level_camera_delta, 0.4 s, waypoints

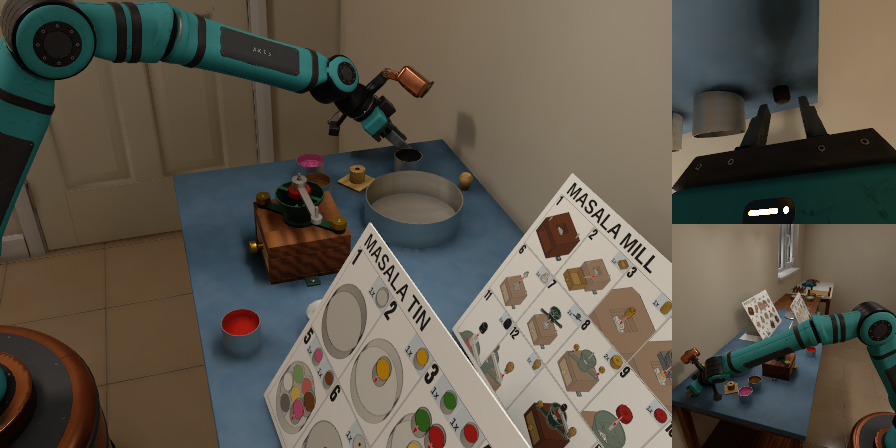R 153 714 1306, 70 71 11, -16 0 99, 41. Camera 747, 0 58 81, 100 -1 0

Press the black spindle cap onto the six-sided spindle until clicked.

R501510500500500500500
